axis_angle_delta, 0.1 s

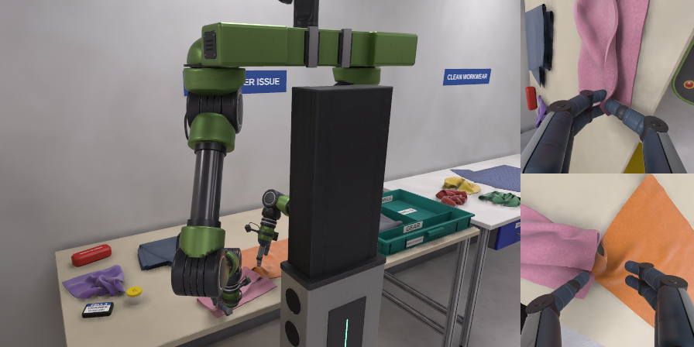R 379 -85 92, 28 0 -96, 69 -69 20, 50, tips 0 -34 146, 12 33 147, -12 33 147. L 261 150 37, 67 0 -74, -74 -14 -66, 0, tips 0 5 140, 12 -8 144, -12 -8 144. Base. Camera -758 596 815, 83 -49 -28, -51 -86 0

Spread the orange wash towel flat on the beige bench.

right position: -0.3 1.3 -0.9; rotation: -0.27 -0.01 0.96 10.9; gripper: 5.0; thumb: 0.0 0.0 0.0; index: 0.0 0.0 0.0; middle: 0.0 0.0 0.0
left position: 0.0 0.0 0.0; thumb: 0.0 -2.0 -1.3; index: 0.0 2.0 -1.0; middle: 0.0 2.1 -1.1
